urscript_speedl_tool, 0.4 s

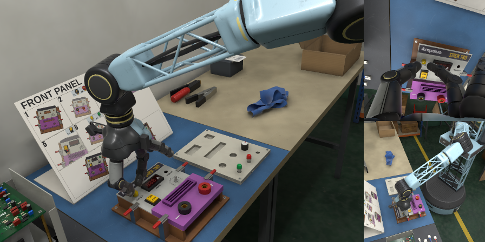R -156 534 669, 2 100 4, 48 -4 88, 12, tips 0 -19 176, 30 125 157, 0 16 178, -30 124 157. Camera 621, -4 48 87, 100 7 0

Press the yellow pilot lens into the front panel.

speedl(in_tool([0.000, -0.001, 0.030, 0.00, 0.00, 0.00]), a=5)
rq_move(255)
set_thumb([0.000, 0.014, 0.000])
set_index([0.000, 0.000, 0.000])
set_middle([0.000, -0.017, 0.000])
set_ring([0.000, 0.000, 0.000])
